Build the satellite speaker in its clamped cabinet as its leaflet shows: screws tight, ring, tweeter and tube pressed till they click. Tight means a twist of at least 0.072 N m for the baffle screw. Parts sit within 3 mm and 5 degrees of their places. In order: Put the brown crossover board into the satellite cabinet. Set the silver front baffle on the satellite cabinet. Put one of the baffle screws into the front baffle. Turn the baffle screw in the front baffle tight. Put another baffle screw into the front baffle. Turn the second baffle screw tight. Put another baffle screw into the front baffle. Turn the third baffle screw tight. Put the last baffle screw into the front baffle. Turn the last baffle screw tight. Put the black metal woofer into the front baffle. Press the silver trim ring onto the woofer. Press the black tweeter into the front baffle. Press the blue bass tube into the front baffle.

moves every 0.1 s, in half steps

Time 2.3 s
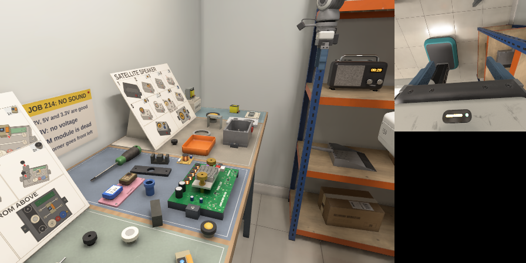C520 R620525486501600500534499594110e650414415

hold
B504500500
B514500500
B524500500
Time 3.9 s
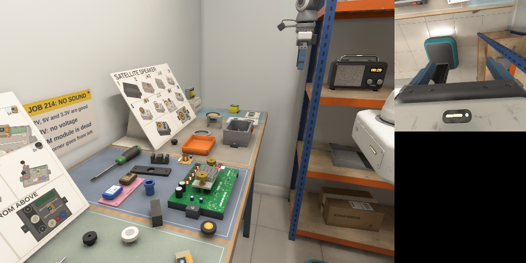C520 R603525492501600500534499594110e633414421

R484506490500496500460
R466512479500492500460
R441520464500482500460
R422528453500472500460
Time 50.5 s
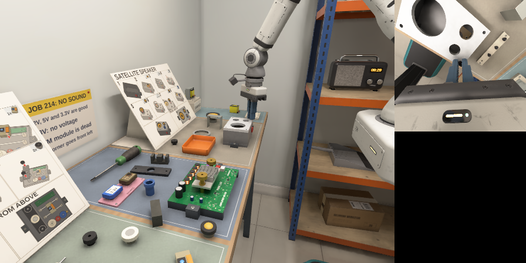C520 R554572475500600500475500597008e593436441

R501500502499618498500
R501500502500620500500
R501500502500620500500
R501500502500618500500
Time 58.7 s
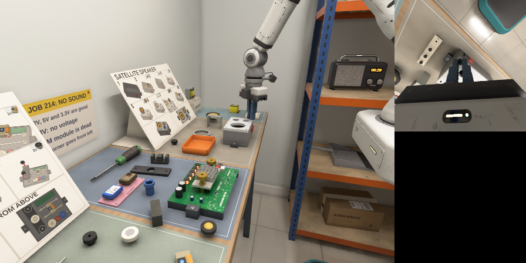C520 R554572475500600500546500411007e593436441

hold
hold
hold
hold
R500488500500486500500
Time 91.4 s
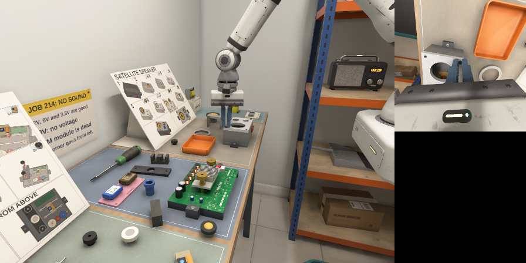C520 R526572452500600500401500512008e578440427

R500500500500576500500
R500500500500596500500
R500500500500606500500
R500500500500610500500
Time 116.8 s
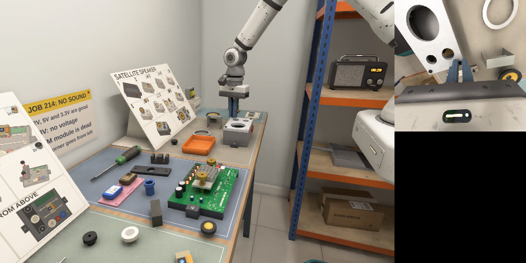C520 R536572481500600500423500564008e585443443

R500500500500618500500
R500500500500620500500
R500500500500620500500
R500500500500618500500
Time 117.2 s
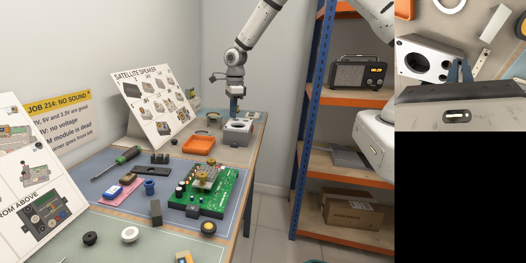C520 R536572481500600500502500600008e585443443

R500500500500618500500
R500500500499618498500
R500500500499618498500
R500500500500620500500
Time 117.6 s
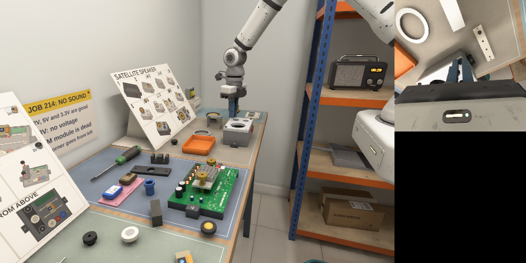C520 R536572481501600500572499570008e585443443

R500500500500620500500
R500500500500618500500
R500500500500618500500
R500498500500618500500
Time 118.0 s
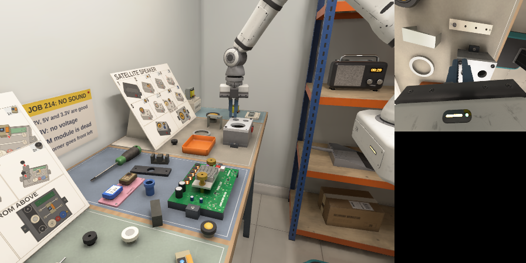C520 R536572481500600500597500477008e585443443

R500500500500618500500
R500500500500620500500
R500498500500620500500
R500498500500618500500
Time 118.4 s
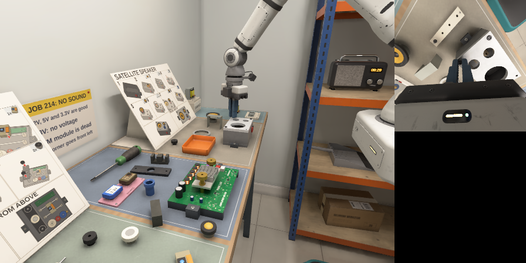C520 R536572481500600500552500415008e585443443

R500498500500618500500
R500498500500614500500
R500498500499594498500
R500498500499564498508
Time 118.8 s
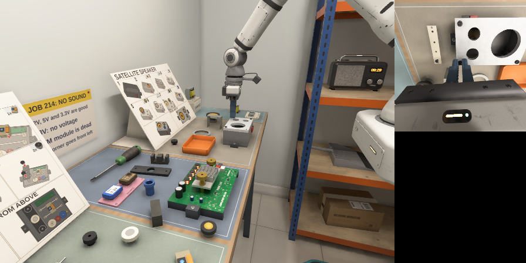C520 R536572481500600500469500405008e585443443

R500498500500512500500
R500498500501462502500
R500498500501420502500
R502500499500392500500
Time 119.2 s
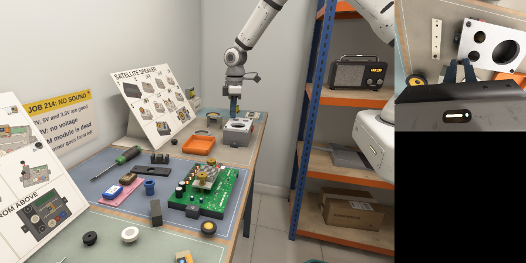C520 R536572481500600500505500400016e585443443

R502500499500382500500
R500500500500382500500
R500500500500382500500
R500500500500382500500
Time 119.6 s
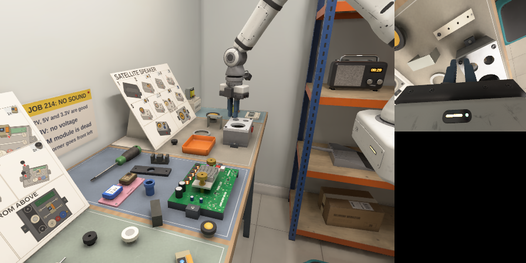C520 R536572481500600500581500441016e585443443

R500500500500382500500
R500500500500382500500
R502500499500382500500
R502500499500380500500
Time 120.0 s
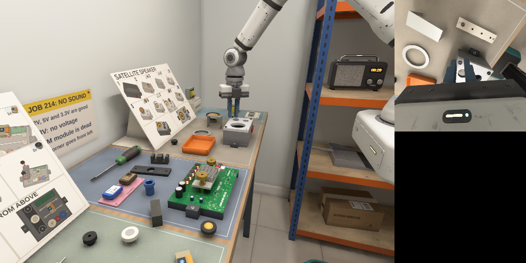C520 R537572481500600500597500525016e585443443

R500500500500380500500
R500500500500382500500
R500498500498382501500
R500498500498382501500
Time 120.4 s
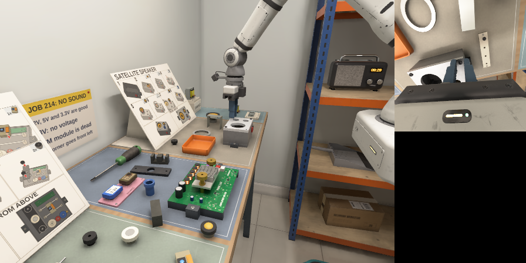C520 R536572481500600499541500591016e585443443

R501500502501382502500
R500500500501382502500
R500500500500382500500
R500500500502380499500
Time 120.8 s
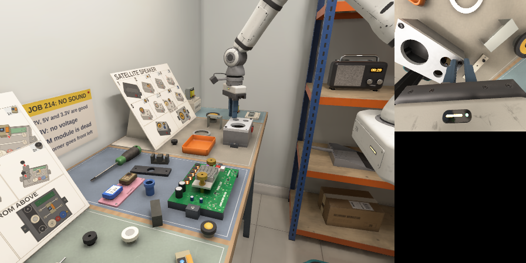C520 R536572481500600500455500589016e585443443

R500500500501380502500
R502498499501382502500
R502498499500382500500
R500500500500382500500
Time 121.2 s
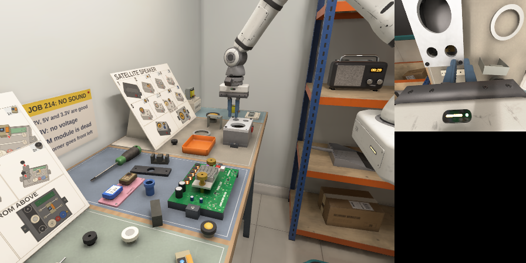C520 R537572481500600500402500521016e585443443

R500500500500382500500
R500500500501386502500
R500498500501406502500
R500500500500432500491
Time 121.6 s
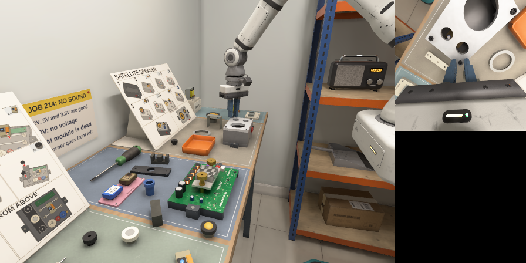C520 R536572481500600500415500447016e585443443

R500500500500464500500
R500500500500488500500
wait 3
R502498499500500500497
hold
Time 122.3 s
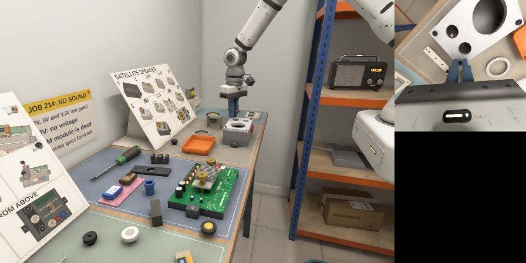C520 R536572481500600500421500439008e585443443

hold
R502498499500526500500
R502498499500554500500
R502498499500584500500
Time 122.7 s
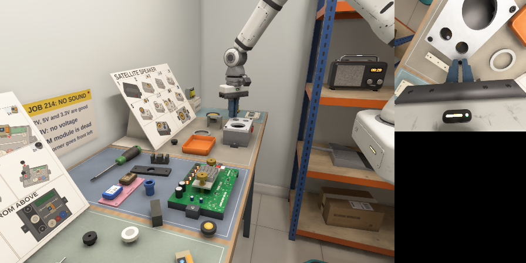C520 R536572481500600500407500462008e585443443

R500500500500606500500
R500500500499616498500
R500498500499618498500
R500500500500618500500
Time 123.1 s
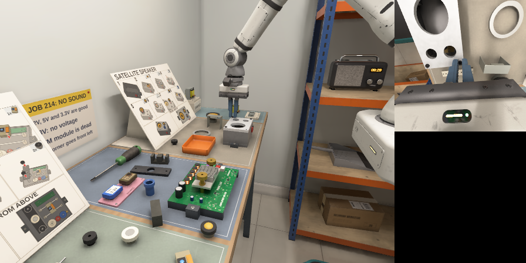C520 R536572481500600500411500546008e585443443

R500500500500618500500
R500500500500618500500
R500500500500620500500
R500500500500620500500
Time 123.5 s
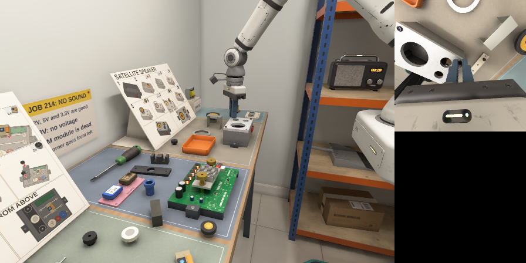C520 R537572481500600500481500598008e585443443

R500500500500618500500
R500500500500618500500
R500500500498618501500
R500500500498618501500
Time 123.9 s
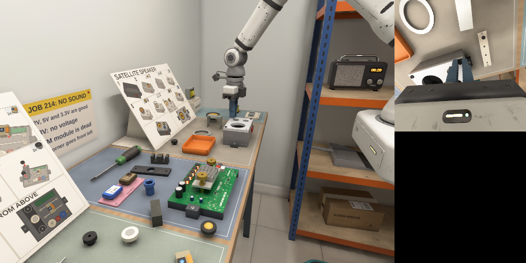C520 R537572481500600500564500577008e585443443

R500500500499618498500
R500500500499618498500
R500500500500620500500
R501500502500620500500
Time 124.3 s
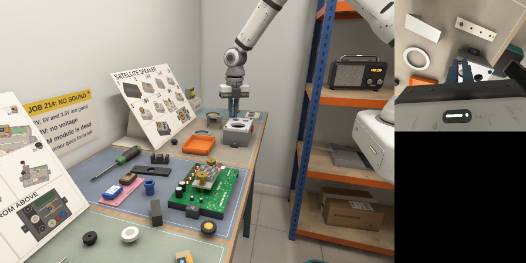C520 R536572481500600500600500510008e585443443

R501498502500618500500
R501500502500618500500
R501500502500618500500
R501500502500618500500
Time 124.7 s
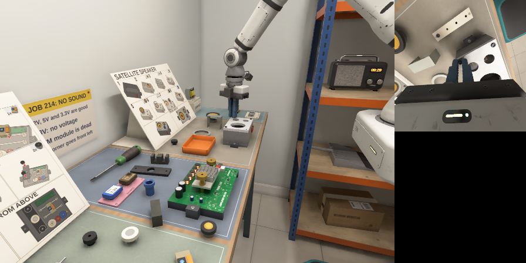C520 R536572481500600500562500421008e585443443

R501498502500620500500
R501498502499620498500
R500500500499614498500
R500498500502594499500
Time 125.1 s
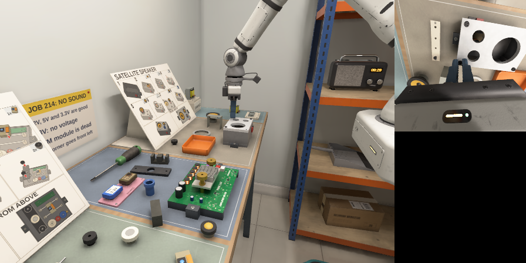C520 R536572481500600500481500402008e585443443

R502498499502564499507
R502498499500512500500
R500500500500460500500
R500500500500418500500
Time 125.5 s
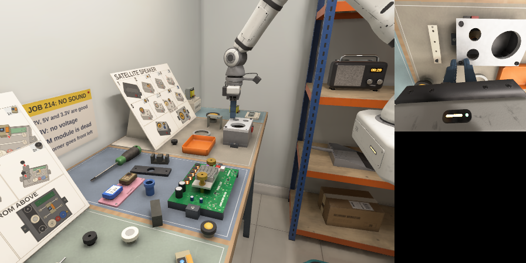C520 R536572481500600500485500401015e585443443

R500500500500394500500
R500500500500384500500
R500500500500382500500
R500500500498382501500
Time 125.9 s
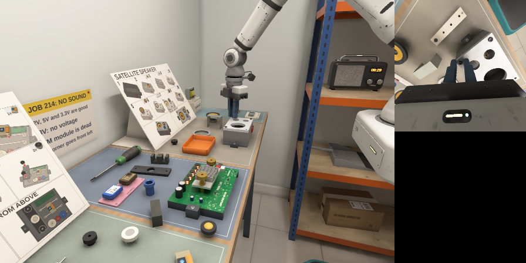C520 R536572481500600500565500424015e585443443

R500498500498382501500
R502498499501380502500
R500500500501380502500
R500500500500382500500
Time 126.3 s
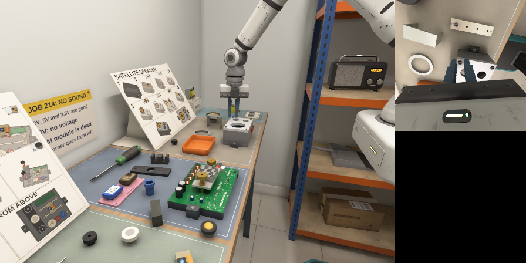C520 R536572481500600500600500504015e585443443

R500500500500382500500
R500500500500382500500
R502500499500382500500
R500500500500382500500
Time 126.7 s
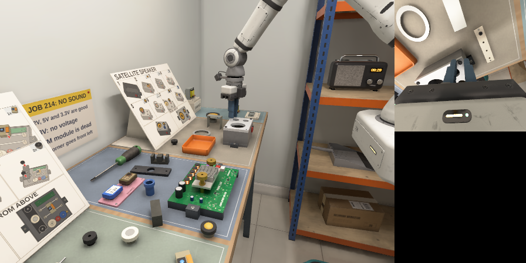C520 R536572481500600500569500573015e585443443

R500498500500382500500
R500498500501380502500
R500500500501380502500
R502500499500382500500
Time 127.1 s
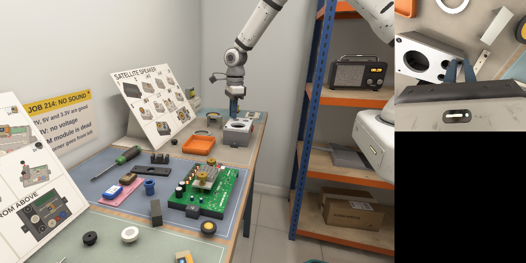C520 R536572481500600500475500597015e585443443

R500500500500382500500
R500500500500382500500
R500500500500386500500
R500500500501406502500
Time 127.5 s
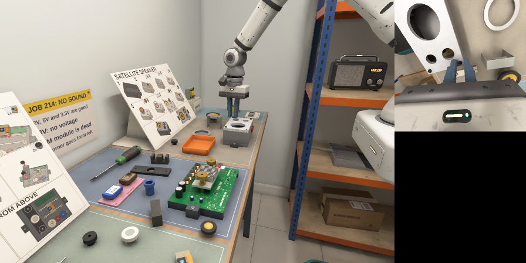C520 R536572481500600500411500545015e585443443

R500500500501432502485
R502498499500464500500
R500498500500488500500
hold
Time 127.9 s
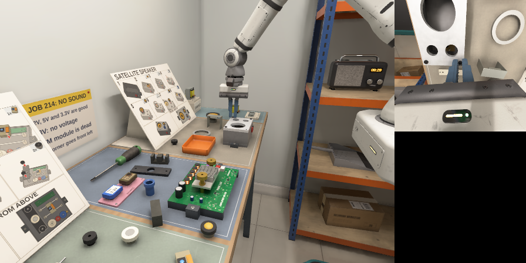C520 R536572481500600500403500523008e585443443

hold
hold
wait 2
R500500500500522500500
R500500500500550500500
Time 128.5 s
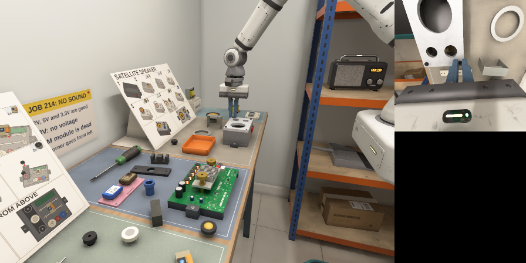C520 R536572481500600500404500529008e585443443

R500500500500576500500
R500500500500596500500
R500500500499606498500
R500500500499610498500
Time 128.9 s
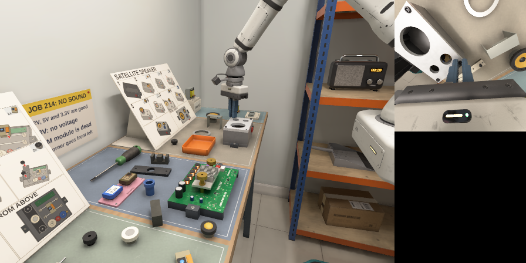C520 R536572481500600500453500588008e585443443

R500500500500610500500
R500500500500608500500
R500500500500608500500
R500500500500608500500
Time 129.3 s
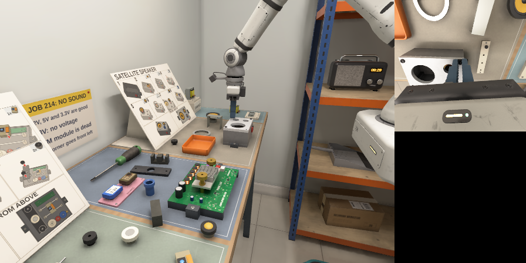C520 R536572481500600500532500595008e585443443

R500500500500608500500
R500500500500610500500
R500500500500610500500
R500500500498608501500
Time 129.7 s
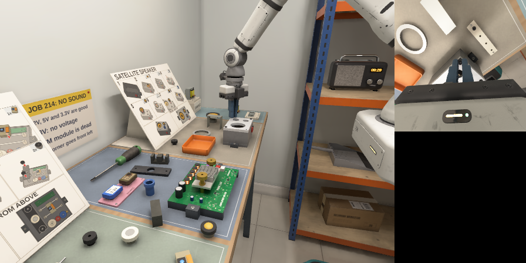C520 R536572481500600500591500542008e585443443

R500500500498608501500
R500500500499604498500
R500500500499580498500
R500500500500492500500
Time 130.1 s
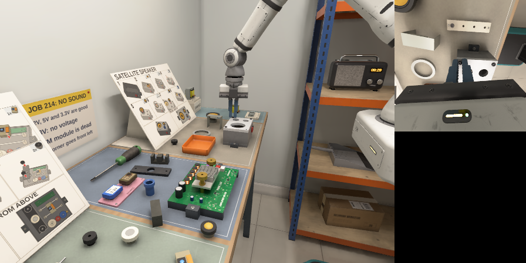C520 R536572481501600500598499482008e585443443

hold
hold
hold
hold
R500500500500522500500
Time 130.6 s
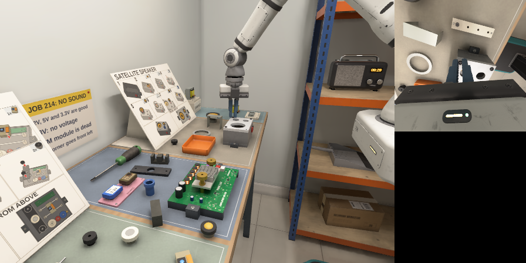C520 R536572481500600500600500497008e585443443

R500500500500548500500
R500500500500576500500
R500500500500598500500
R500500500500606500500
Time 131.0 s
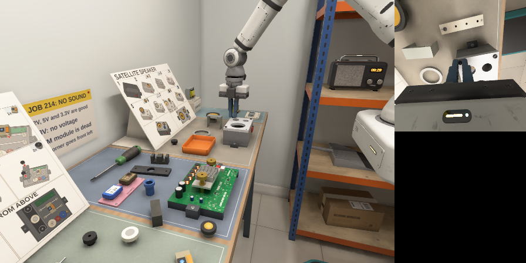C520 R536572481500600500585500447008e585443443

R500500500500604500500
R500500500500586500500
R500500500500562500500
R500500500500534500500
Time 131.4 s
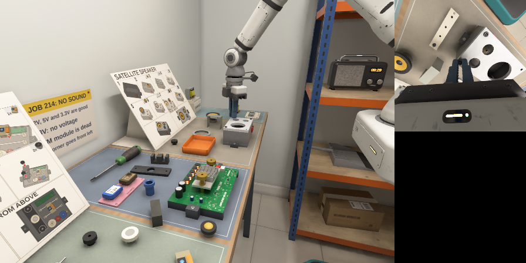C520 R537572481500600500541500409008e585443443

hold
hold
R500500500500500500510
R500500500500500500509
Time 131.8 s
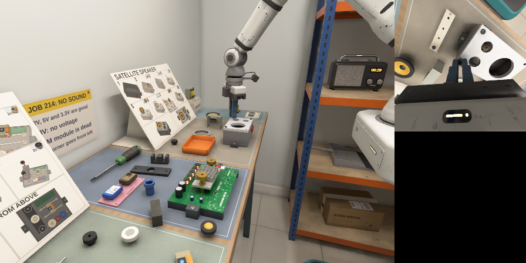C520 R536572481500600500532500405008e585443443

hold
hold
R500500500
hold
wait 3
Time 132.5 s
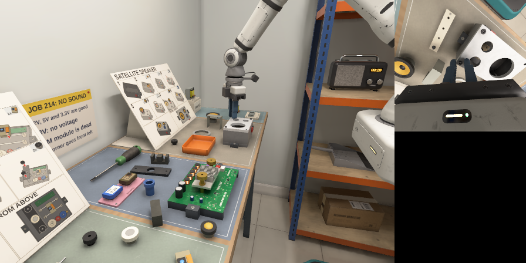C520 R536572481500600500532500405017e585443443

R500486500500486500500
R501470502500470500500
R500462504500446500500
R500462509500426500500
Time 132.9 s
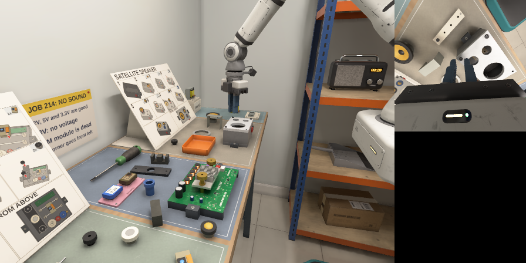C520 R536566482500600500559500419017e587441442

R501466517500412500500
R502472528501404502500
R502484537501402502500
R502496541500402500500
